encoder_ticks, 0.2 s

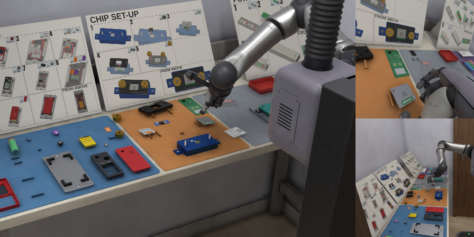R joints 108 23 59 122 61 88 -12, 454 -25 66, 30 21 -93, 52 -85 -3, 29, tips 13 11 91, 13 68 91, 5 37 62, -8 34 55. Torso joints 775. Base. Camera -739 948 872, 71 -52 -48, -57 -82 4
3279,2309,2724,3432,2744,3052,1915,29,13,11,91,13,68,91,5,37,62,-8,34,55,775,0,0,2048

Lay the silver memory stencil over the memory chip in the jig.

3318,2423,2642,3486,2584,2873,1706,29,13,11,90,13,68,91,5,37,62,-8,34,55,775,0,0,2048
